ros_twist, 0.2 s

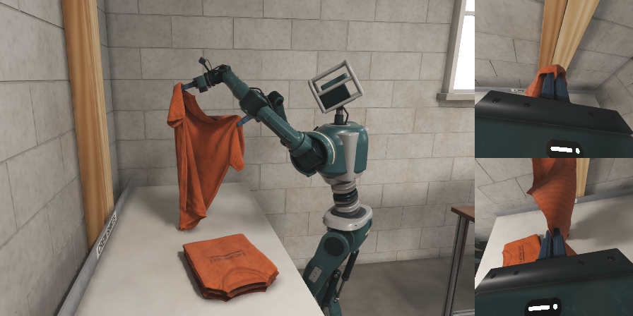R 431 190 1321, 52 67 -53, 78 -62 0, 3. L 616 377 1481, 77 56 -30, 58 -81 1, 3. Base. Camera -495 1445 1527, 58 -78 -23, -80 -60 0

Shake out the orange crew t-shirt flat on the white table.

right_twist: {linear: {x: -0.053, y: -0.039, z: 0.155}, angular: {x: -0.19, y: 0.16, z: 0.17}}
right_gripper: {position: 0.000}
left_twist: {linear: {x: 0.018, y: 0.014, z: -0.015}, angular: {x: -0.11, y: 0.19, z: -0.07}}
left_gripper: {position: 0.000}
cmd_vel: {linear: {x: 0.000, y: 0.000}, angular: {z: 0.00}}
